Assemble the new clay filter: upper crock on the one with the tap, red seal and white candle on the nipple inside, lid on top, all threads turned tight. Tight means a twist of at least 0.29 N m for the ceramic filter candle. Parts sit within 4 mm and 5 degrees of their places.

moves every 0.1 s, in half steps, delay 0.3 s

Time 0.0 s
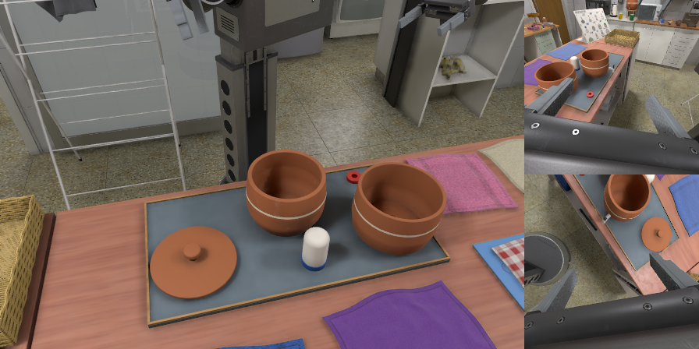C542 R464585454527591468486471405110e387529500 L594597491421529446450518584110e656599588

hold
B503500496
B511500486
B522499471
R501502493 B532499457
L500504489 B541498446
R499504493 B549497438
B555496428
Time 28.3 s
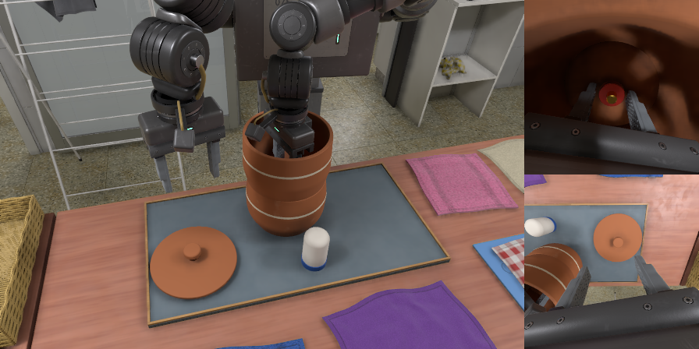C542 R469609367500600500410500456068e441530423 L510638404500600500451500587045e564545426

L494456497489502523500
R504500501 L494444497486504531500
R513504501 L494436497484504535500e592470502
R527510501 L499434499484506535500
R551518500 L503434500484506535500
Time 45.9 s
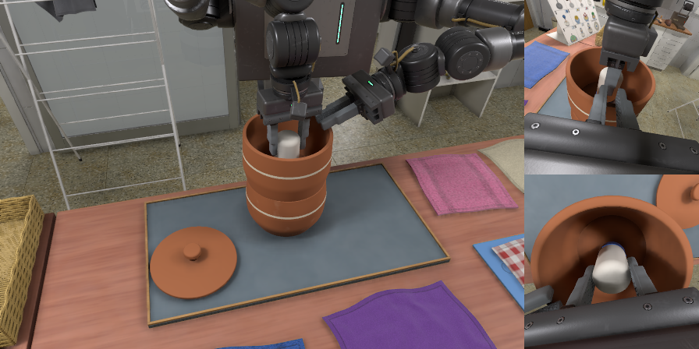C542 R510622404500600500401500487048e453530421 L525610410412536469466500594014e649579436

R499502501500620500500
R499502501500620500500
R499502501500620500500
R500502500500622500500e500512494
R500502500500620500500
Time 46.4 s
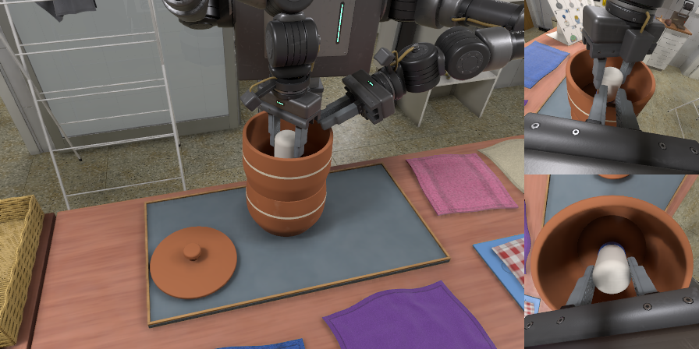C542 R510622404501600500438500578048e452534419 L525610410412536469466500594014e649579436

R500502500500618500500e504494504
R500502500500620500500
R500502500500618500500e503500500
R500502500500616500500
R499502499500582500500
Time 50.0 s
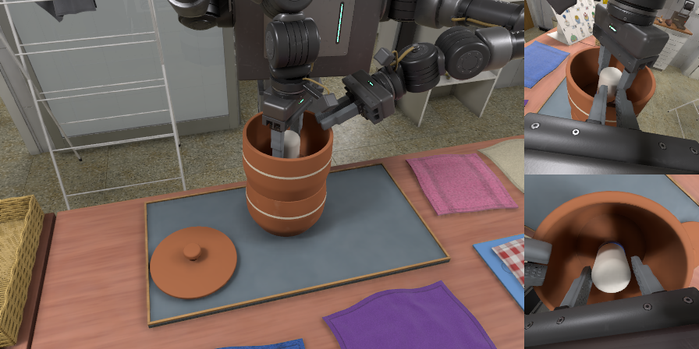C542 R510623405500600500467500406059e458522427 L525610410412536468466500594014e649579436

R500500497501380501500
R499502499500380500500
R500502497500382500500
R499502499500380500500
R500500497501384501500
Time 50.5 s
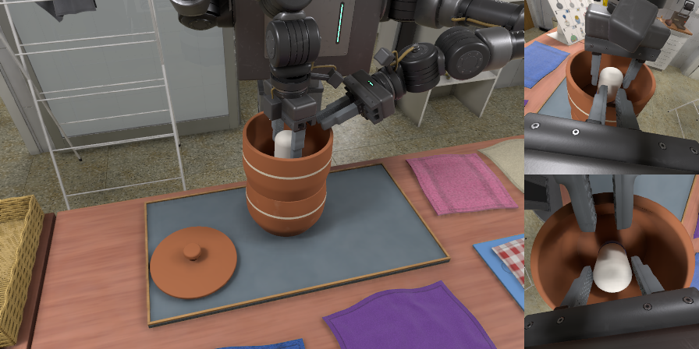C542 R510622405500600500564500423059e459520429 L525610410412536469466500594014e649579436

R499500499500418500500
R499500499500462500500
hold
R500500497500500500480
hold
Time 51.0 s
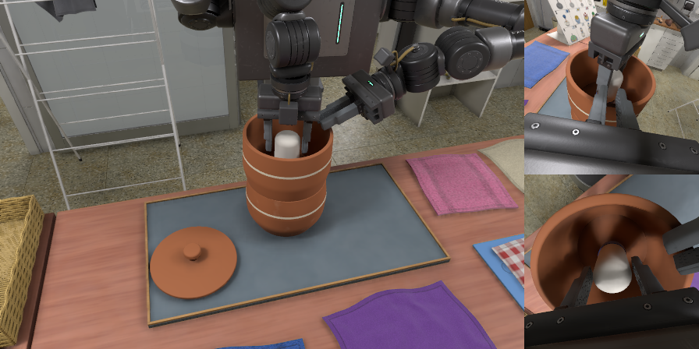C542 R510623405500600499600500499059e461518431 L525610410412536469466500594014e649579436

hold
hold
R497502497501504501500
R497502497500538500500
R497502497500582500500e493506493
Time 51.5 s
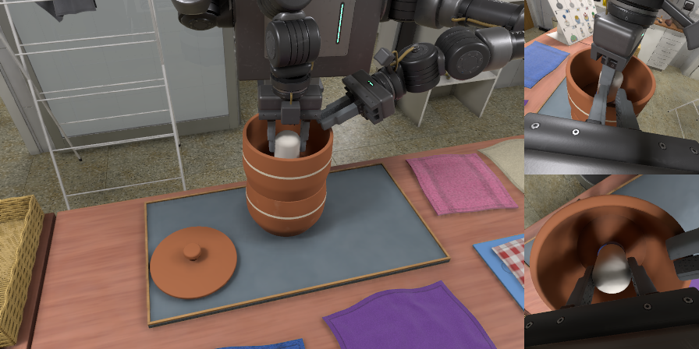C542 R510622405500600499600500500048e461518431 L525610410412536468466500594014e649579436

R497502497500610500500
R497502497500618500500
R496502499500620500500
R496502499500620500500e487514487
R496502499500620500500
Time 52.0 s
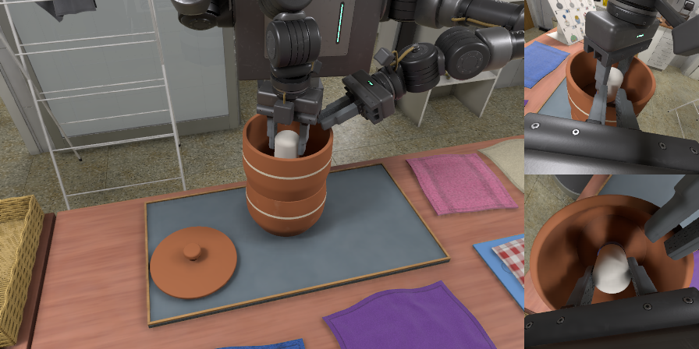C542 R510622405500600500585500448048e460520429 L525610410412536468466500594014e649579436

R496502499500620500500
R496502499500620500500e489514489
R497502500499620499500
R497502500499620499500
R497502500500620500500e490514490
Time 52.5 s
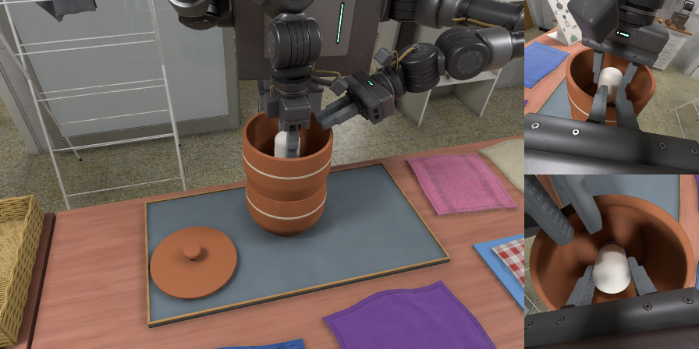C542 R510623405500600500499500400048e457524425 L525610410412536469466500594014e649579436

R497502500500618500500
R497502500499620501500
R497502500499622501500
R497502500499620501500e494512492
R497502500499618501500
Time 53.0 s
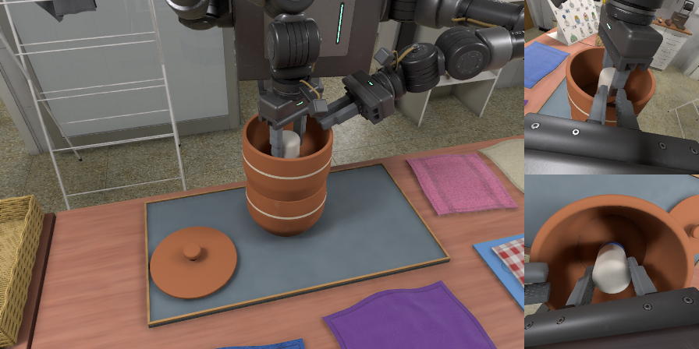C542 R510623405500600501414500449048e455528423 L525610410412536469466500594014e649579436

R497502500499618501500
R497502500499620501500
R499502501499620501500e499512493
R499502501499620501500
R499502501499618501500
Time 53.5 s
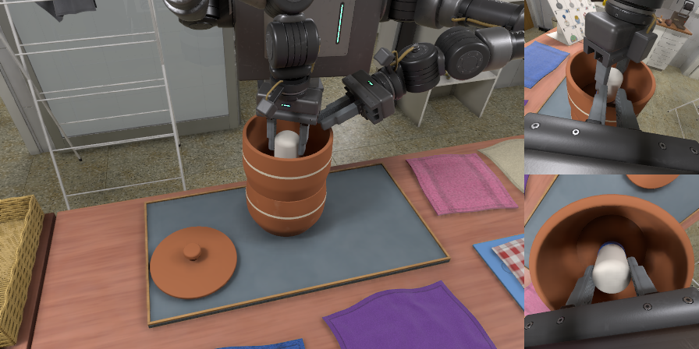C542 R510623405501600500412500548048e452532420 L525610410412536469466500594014e649579436

R497502500500620500500e500512492
R499502499500618500500
R499502499500620500500
R499502499500620500500e503496503
R499502499500620500500
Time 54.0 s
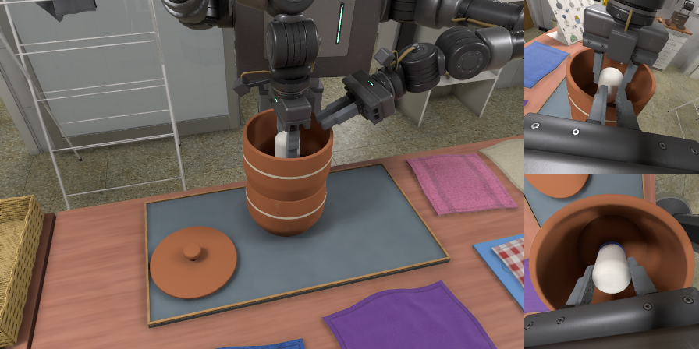C542 R510623405501600500495500600048e451535418 L525610410412536469466500594014e649579436

R499502499500616500500e503500500
R499502499500582500500
R499502499500538500500
hold
hold
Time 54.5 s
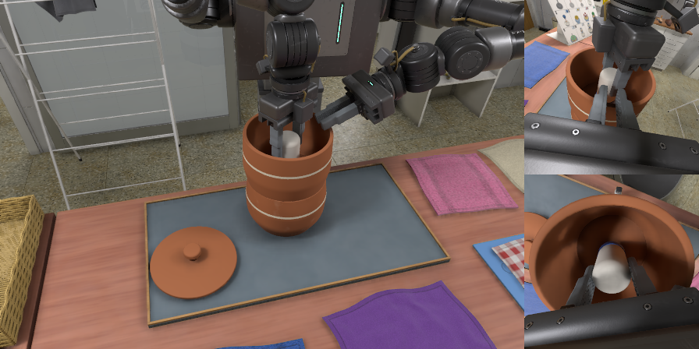C542 R510623405500600500582500557048e451536418 L525610410412536469466500594014e649579436

R499502499501500501511
hold
R499502499500500500500
hold
R500500497500496500500
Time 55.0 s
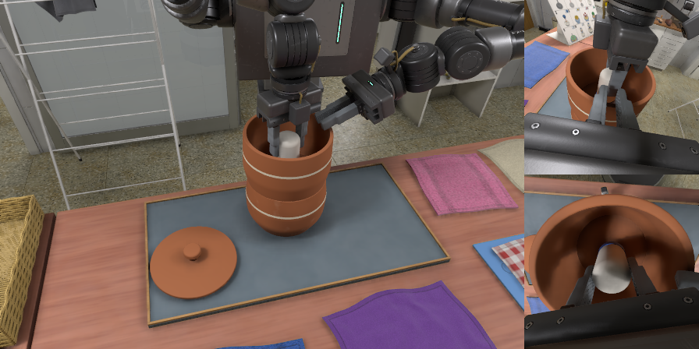C542 R510623405500600500587500550059e452536417 L525610410412536468466500594014e649579436

R500500497500462500500
R500500497500420500500
R499500499500392500500e504484510
R499500499500384500500
R499500499500382500500
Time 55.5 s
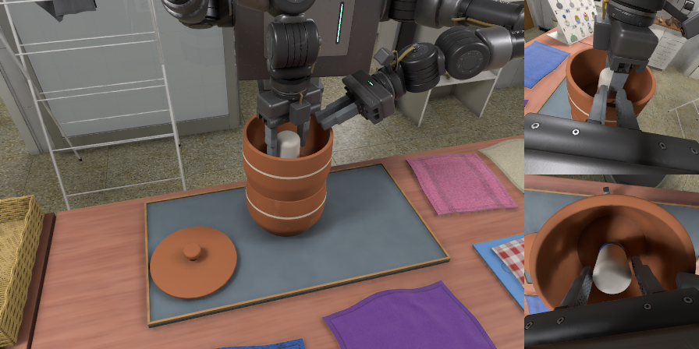C542 R510623405500600500577500564059e452536418 L525610410412536468466500594014e649579436

R500502497501380501500e507484510
R500502497501382501500
R500500497500382500500
R499500499500382500500e504484510
R499502499500382500500
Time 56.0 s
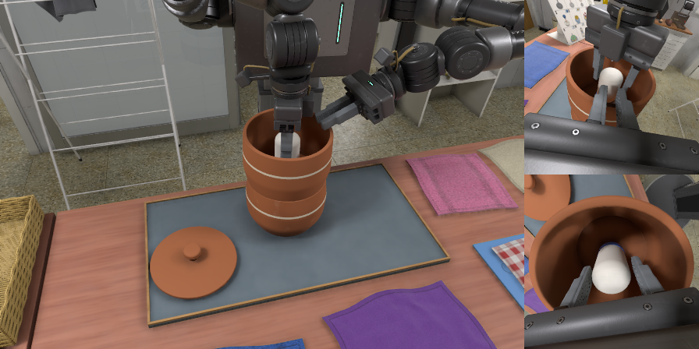C542 R510623405500600500488500599059e453532420 L525610410412536468466500594014e649579436

R499500499500382500500
R500500497500382500500e507482513
R499500499500382500500
R499502499500380500500
R499502499500382500500e510484513
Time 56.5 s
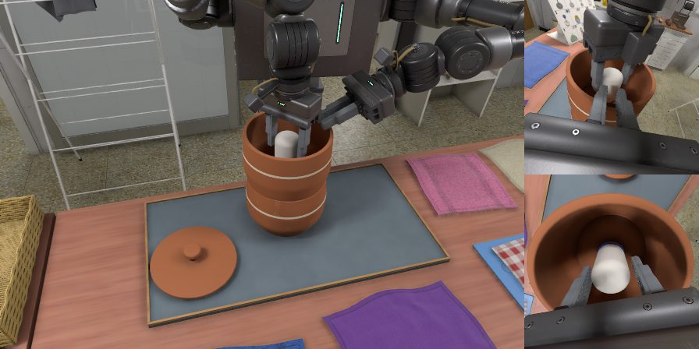C542 R510623405500600500409500542059e454528423 L525610410412536468466500594014e649579436

R500502497501382501500
R500500497500382500500
R500500497500382500500
R499500499500382500500e510484513
R499500499501380501500
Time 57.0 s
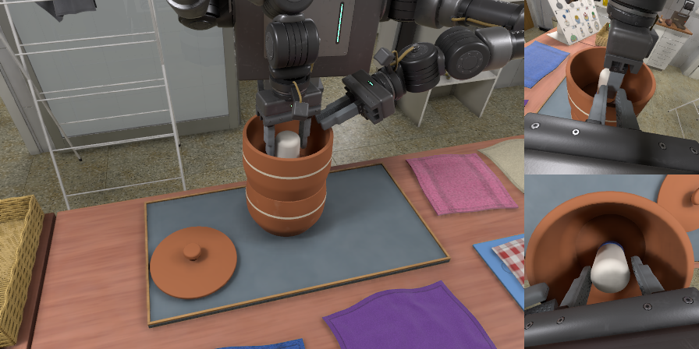C542 R510623405500600500417500444059e457524426 L525610410412536468466500594014e649579436

R501500499501380501500
R500502497500380500500
R499502499500382500500e500496503
R499500499501382499500
R500500497503382500500
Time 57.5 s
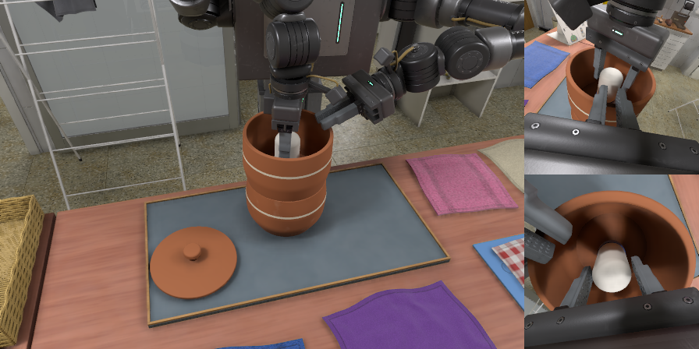C542 R510623405500600500504500400059e459521428 L525610410412536468466500594014e649579436

R500500497500386500500e499502499
R499502499500418500500
R499502499500460500500
hold
R500500497500500500480
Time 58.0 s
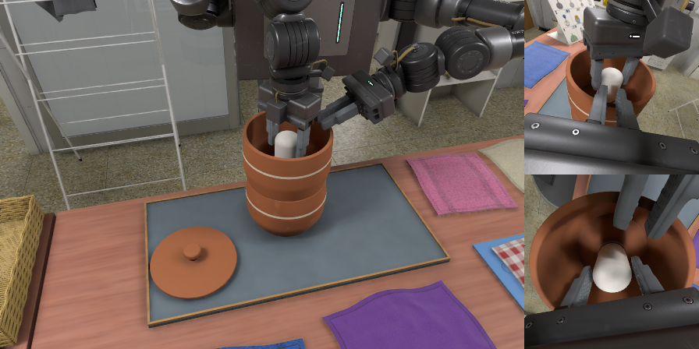C542 R510623405500600500586500449059e459521428 L525610410412536468466500594014e649579436

hold
hold
hold
hold
hold
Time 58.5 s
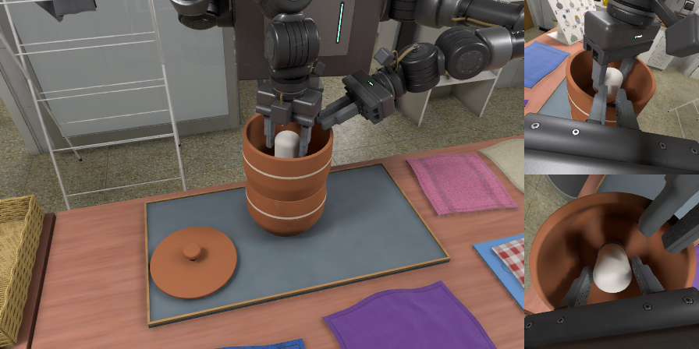C542 R510623405500600500590500457050e459521428 L525610410412536468466500594014e649579436

R497502500501504501500
R497502500501538501500
R497502500500580500500
R497502500500610500500
R497502500500618500500
R497502500500618500500
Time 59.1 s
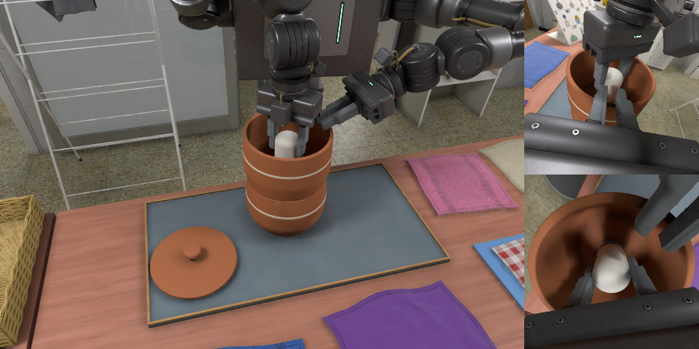C542 R510623405500600500582499443048e458522427 L525610410412536469466500594014e649579436

R499502499500620500500
R499502499500620500500e493514490
R499502499500620500500
R499502499500620500500
R499500499500474500500 L500500500500500500500
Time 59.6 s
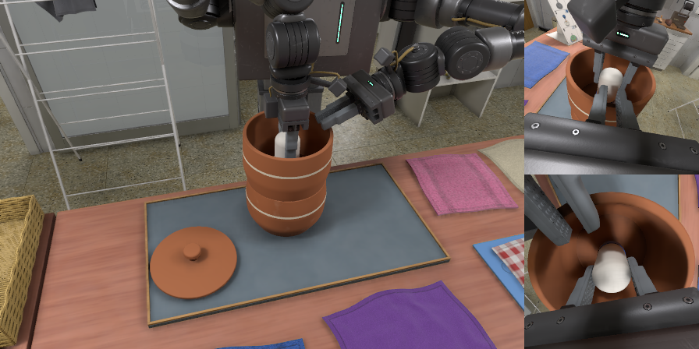C542 R510623405500600500496500400048e456526424 L525610410412536469466500594014e649579436

hold
hold
hold
hold
R501500499 L500506500
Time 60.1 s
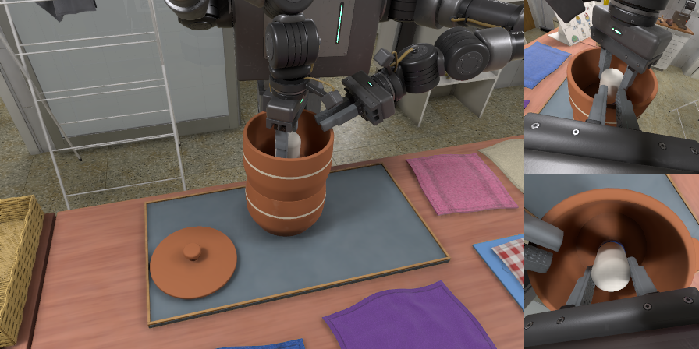C542 R510623405500600500477500403048e455527424 L525610409412536468466501594014e649579436

R501500499499504499500 L500512500
R501500499499514499500 L501514501
R500500497499522499500e501498501
R500500497499528499500
R500500497499528499500 L500514500
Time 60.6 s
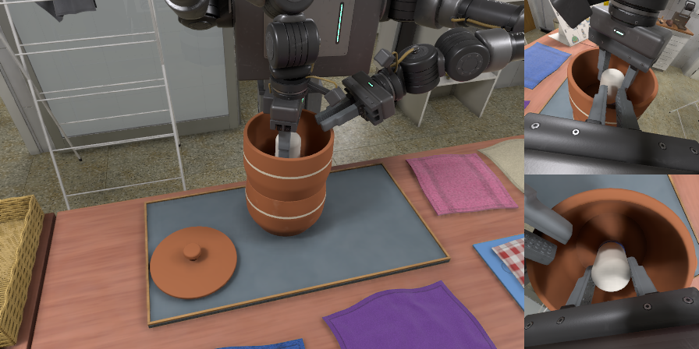C542 R510623405500600500476500403048e455527423 L525610409412535467466501594014e649580436

R501500496499518499500
hold
hold
R500500494500508500500
R500500494500514500500
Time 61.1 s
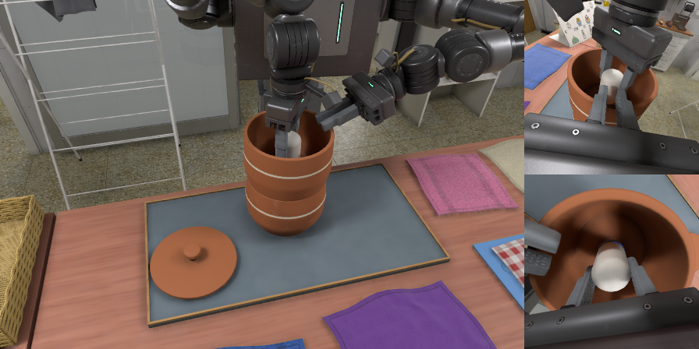C542 R510623405500600500460500408048e455527423 L526610409412535467466501594014e650580436

R500500494499516499500
R500500494499514499500
R500500494500510500500
hold
hold
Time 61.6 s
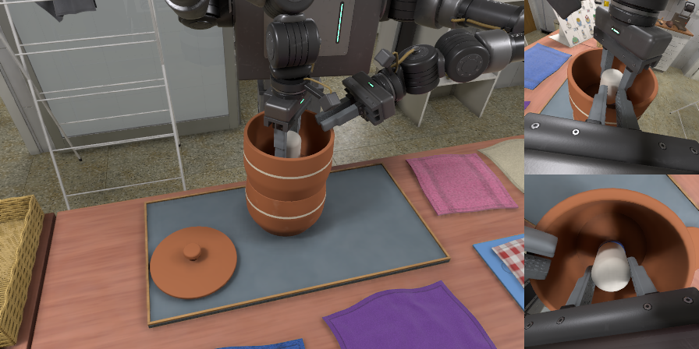C542 R510623405500600500452500412048e455527423 L526610409412535467465501594014e649580436

R500500494500510500500
R500500494499514499500
R499500496499518499500
R499500496500520500500
hold
hold
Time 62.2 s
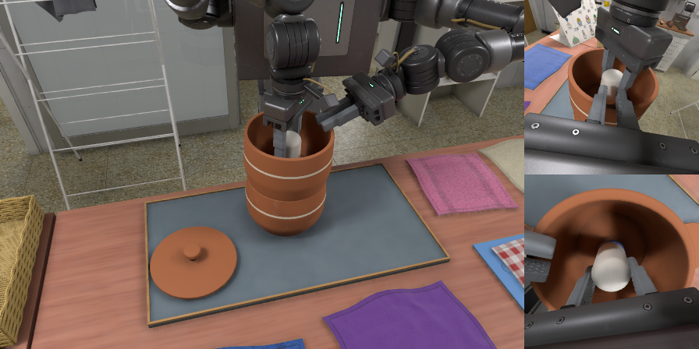C542 R510623405501600500448500415048e454528423 L526611409412535467465501594015e649580436

hold
R499500496500506500500 L501502504
L506492506
L514486509
R499500499499502501516 L527482510
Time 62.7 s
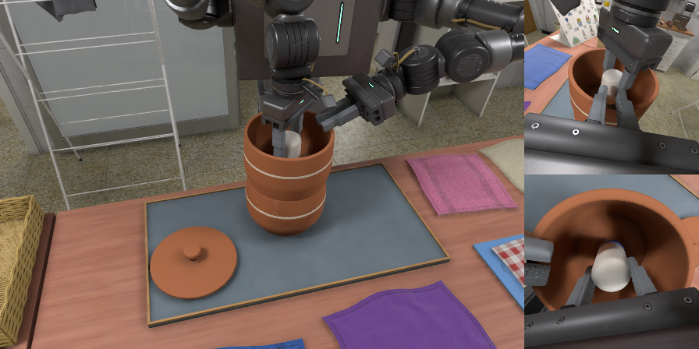C542 R510623405500600500443500418048e455528423 L526611409412535467465502594015e649580436

L549478518501500499500
R500498500 L571470526
R500488500 L582466531501502499500
R501474501 L578468530501502499500e565476582
R499446501500500500500 L559476523
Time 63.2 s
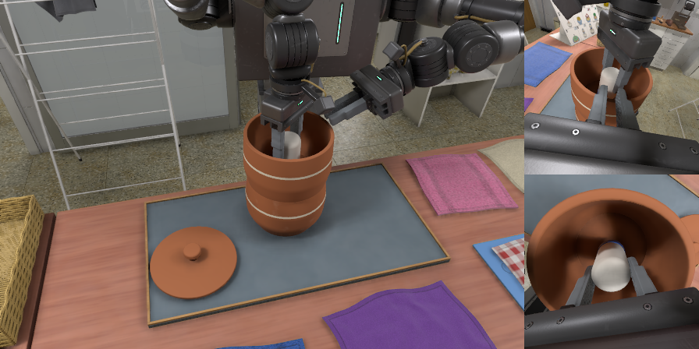C542 R510623404501600500441500419062e454528423 L533607412413537468466500594014e658576444

R492426500 L538484516
R462426490497508497500 L516492507
R428446481494518497500e432470537
R402468476492528494500e409484534
R391484473489532494500
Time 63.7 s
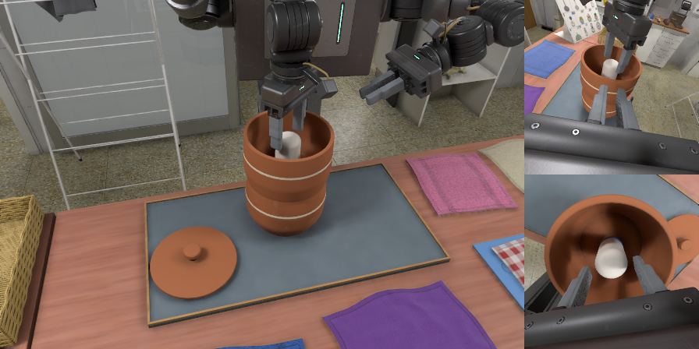C542 R509611405500600499441500419064e450521429 L548600418413537469466500594014e669572458

R388494470487534493500
R391500467489534494489
R398516463489534494500
R405538459487536496500
R424562455487534496500e443544497
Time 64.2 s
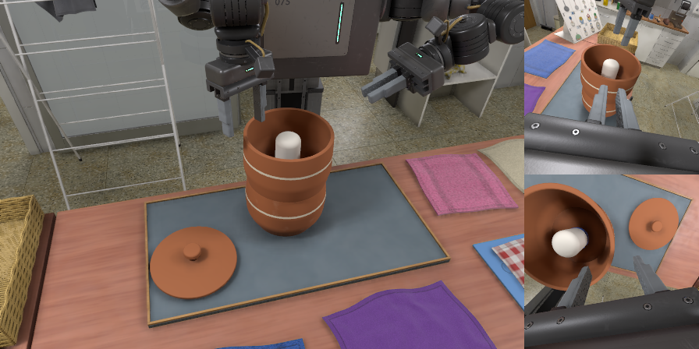C542 R484605398504599490422497437064e426521436 L548600417413537469466500594014e669572458

R444580452487534493500e456562479
R465594450487534493500e468578462
R480602452486536494500
R492606455486536494500
R499606456486534494500
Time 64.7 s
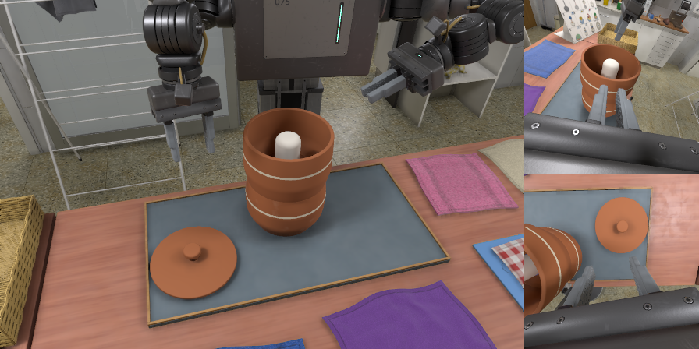C542 R465618387505598479407497463053e411535434 L548600418413537469466500594014e669572458

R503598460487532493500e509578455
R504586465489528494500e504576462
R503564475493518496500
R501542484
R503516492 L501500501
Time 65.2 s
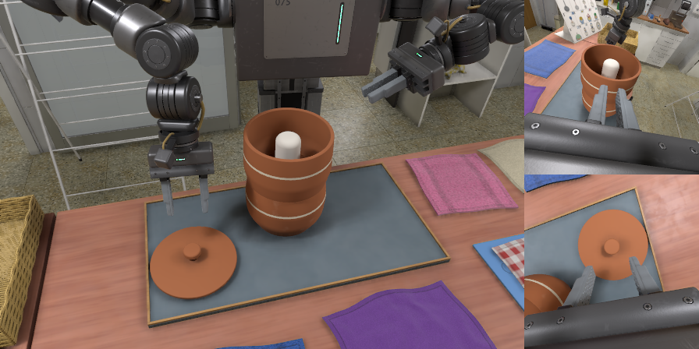C542 R463643376502595468400499492053e412554422 L548600417413537469466500594014e669572458

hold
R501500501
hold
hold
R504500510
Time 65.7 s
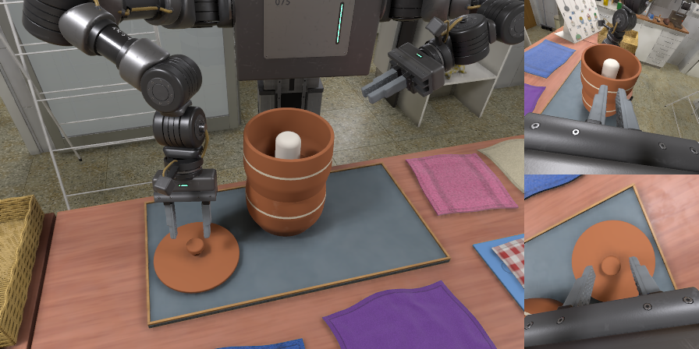C542 R463651373501594466400500497053e413558420 L548600417413537469466500594014e669572458

R508498523
R515498544
R518498555
R517500551501502501500
R511500534
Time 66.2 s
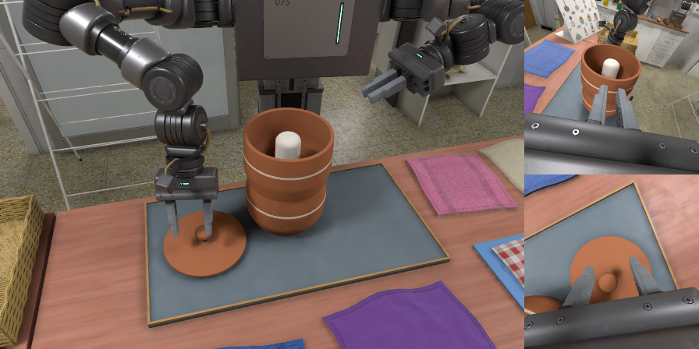C542 R464651376501594465400500497053e413558420 L548600417413537469466500594014e669572458

R507500518
hold
hold
hold
R499512496501498499500
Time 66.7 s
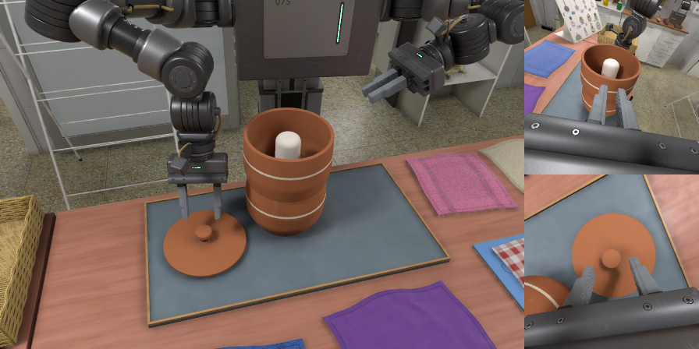C542 R467651386500594466400500498053e415556420 L548600417413537469466500594014e669572458

R500526492
R500542486
R500552483e509532486
R499546484
R500530489
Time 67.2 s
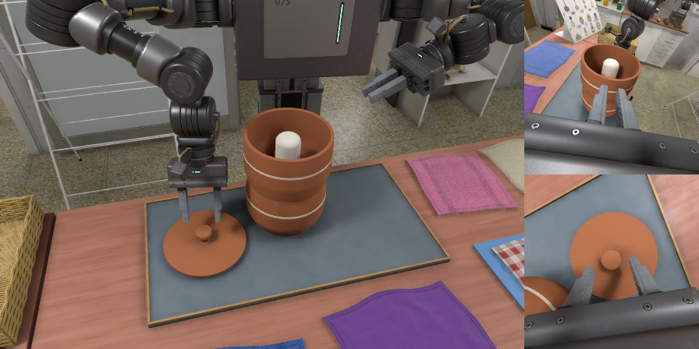C542 R467655384501594467400500497053e415560419 L548600418413537469466500594014e669572458

R501514496
hold
hold
R500498500500500500473
hold
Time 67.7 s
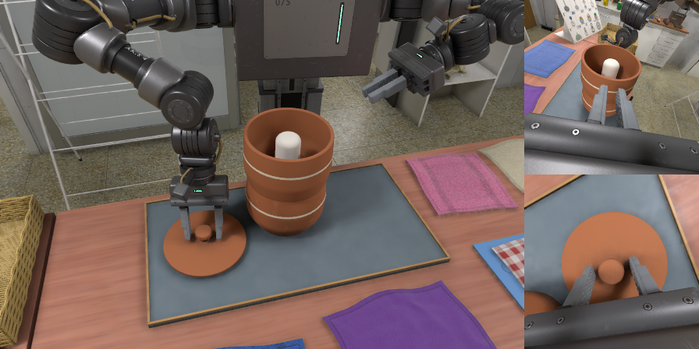C542 R467662382501594467400500497053e416565417 L548600417413537469466500594014e669572458

R500500500
hold
hold
hold
hold
hold
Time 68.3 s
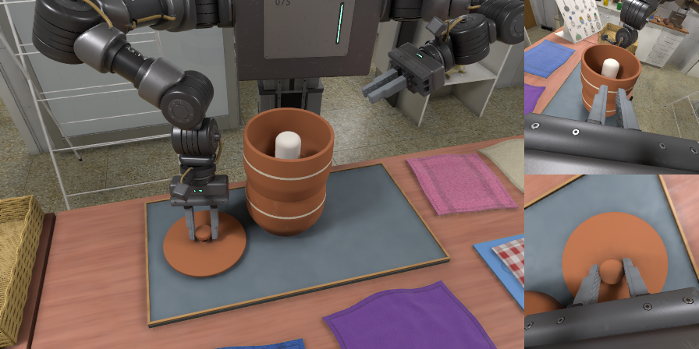C542 R467662382501594467400500497035e416565417 L548600417413537469466500594014e669572458

R500488500
R499472499
R499442499500496500500
R499416499500492500500
R497392500500488500500
R497384500500488500500e480428540
R497380497499486499500e483428542
R497380497500486500500e484432544
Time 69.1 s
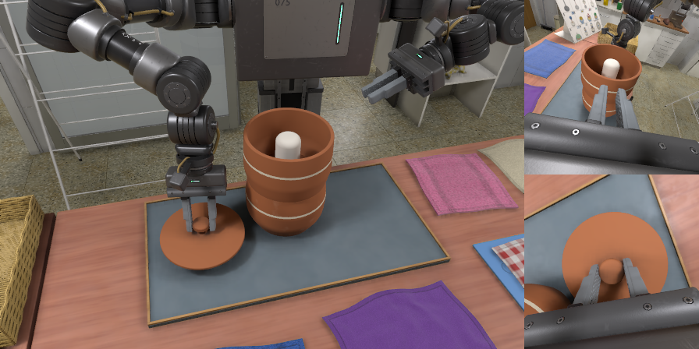C542 R467650381502594467400500494035e413555421 L548600417413537469466500594014e669572458

R497382497500486500500e487438544
R496382499500486500500e491442542
R497380497499486499500e494444542
R500382500497486500500e500448540
R518400510499488501500e514452528
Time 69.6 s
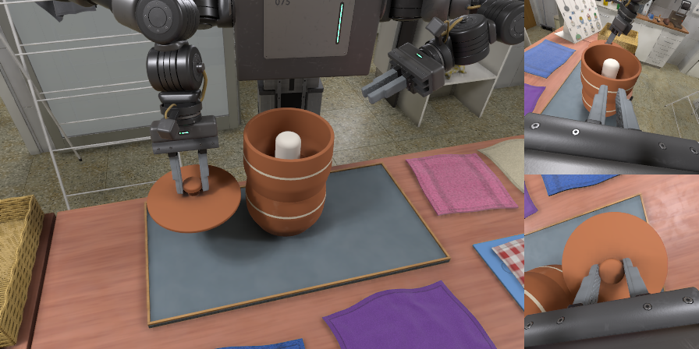C542 R466622381506595468402501482035e409539432 L548600417413537469466500594014e669572458

R544418521500488500500e527454518
R573452534500486500500e540462503
R595482547500486500500e550470490
R603502553500486500500e559476483
R605504554500486500500e565476483
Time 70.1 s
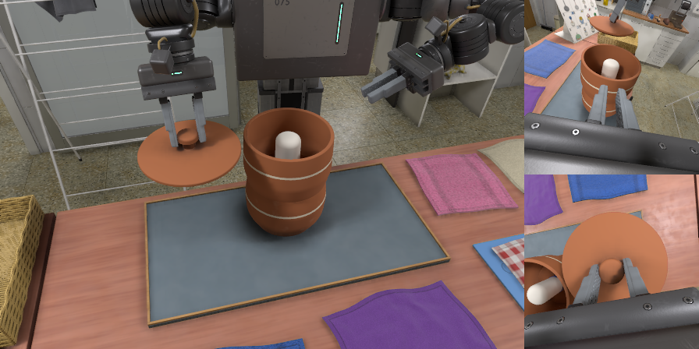C542 R471597383510594469404501471035e413528438 L548600417413537469466500594014e669572458

R603502553500486500500e569478482
R602500554500486500500e574478483
R597502550500486500500e574480486
R583504544500488500500e565486489
R554510528e542496489
